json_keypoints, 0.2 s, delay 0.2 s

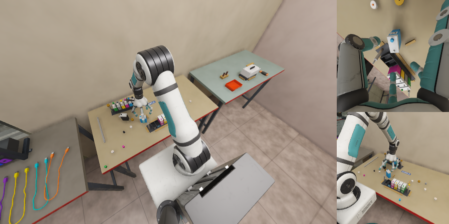R 545 44 129, -19 8 -98, -3 -100 -8, 94, tips 0 -55 146, 113 -37 129, 32 44 147, -32 45 147, -112 -36 129. Base. Camera 5 149 861, 49 -31 -82, -53 -85 0
{"arm": {"points": [568.1, 33.9, 246.5, 547.3, 100.2, 133.4, 543.6, -13.0, 124.8], "thumb": [0.0, -54.8, 146.4], "index": [112.7, -37.0, 129.2], "middle": [32.0, 44.1, 146.7], "ring": [-32.1, 44.7, 146.7], "little": [-112.3, -36.4, 129.1]}, "base": [0.0, 0.0, 0.000]}

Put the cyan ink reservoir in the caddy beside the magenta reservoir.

{"arm": {"points": [581.3, 44.2, 237.2, 566.5, 112.0, 124.0, 548.0, 0.1, 116.4], "thumb": [0.0, -55.0, 146.4], "index": [111.9, -36.4, 129.6], "middle": [32.2, 44.4, 146.8], "ring": [-32.5, 45.2, 146.6], "little": [-112.0, -36.7, 129.0]}, "base": [-0.2, 0.0, 0.000]}
